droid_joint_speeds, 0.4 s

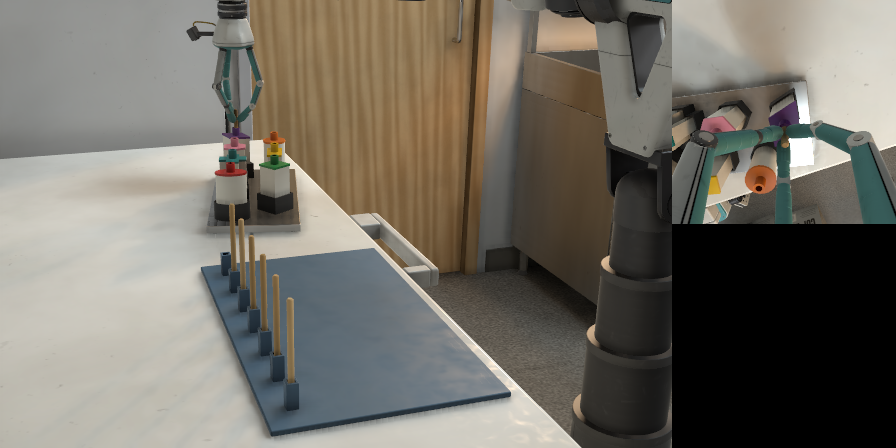R joints 81 77 -78 42 -93 89 -71, 457 -750 1005, 1 0 -100, -81 -59 -1, 5, tips 0 -8 199, 8 4 199, -8 4 199. Torso joints 429. Base. Camera 903 1022 1425, -33 -88 -34, -94 35 0

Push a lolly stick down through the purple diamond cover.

[0.01, 0.00, 0.00, -0.01, -0.01, 0.00, 0.00, 0.96, 0.000, -0.009, 0.001, 0.010, 0.003, 0.002, -0.010, 0.005, 0.003, 0.000, 0.000, 0.000, 0.000]
